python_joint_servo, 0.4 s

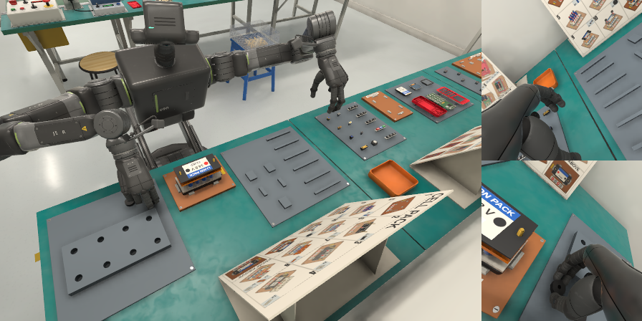R joints 132 61 -92 131 74 -83 71, 501 -208 17, 0 0 -100, 100 0 0, 18, tips 15 31 124, 24 64 125, 6 64 125, -10 40 64, -21 39 57. L joints 134 76 -71 107 88 -96 31, 503 388 147, 0 -1 -100, -100 -1 0, 74, tips 15 -2 124, 24 -91 126, 7 -91 125, -10 -40 66, -21 -39 59. Torso joints 73. Base. Camera 960 -217 639, -55 37 -75, 50 86 5
right.servo_j([2.305, 1.068, -1.606, 2.283, 1.285, -1.447, 1.232])
right.gripper.move(0.018)
right.move_thumb(0.015, 0.031, 0.124)
right.move_index(0.024, 0.064, 0.125)
right.move_middle(0.006, 0.064, 0.125)
right.move_ring(-0.010, 0.040, 0.064)
right.move_little(-0.021, 0.039, 0.057)
left.servo_j([2.331, 1.331, -1.237, 1.870, 1.538, -1.668, 0.534])
left.gripper.move(0.074)
left.move_thumb(0.015, -0.002, 0.124)
left.move_index(0.024, -0.091, 0.126)
left.move_middle(0.007, -0.091, 0.125)
left.move_ring(-0.010, -0.040, 0.066)
left.move_little(-0.021, -0.039, 0.059)
torso.move(0.073)
base.move(0.000, 0.000, 0.000)

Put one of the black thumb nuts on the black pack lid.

right.servo_j([2.424, 1.007, -1.550, 2.192, 1.450, -1.494, 1.136])
right.gripper.move(0.003)
right.move_thumb(0.016, 0.042, 0.121)
right.move_index(0.023, 0.058, 0.124)
right.move_middle(0.006, 0.058, 0.123)
right.move_ring(-0.010, 0.040, 0.059)
right.move_little(-0.021, 0.040, 0.054)
left.servo_j([2.332, 1.332, -1.236, 1.870, 1.539, -1.669, 0.533])
left.gripper.move(0.073)
left.move_middle(0.006, -0.090, 0.125)
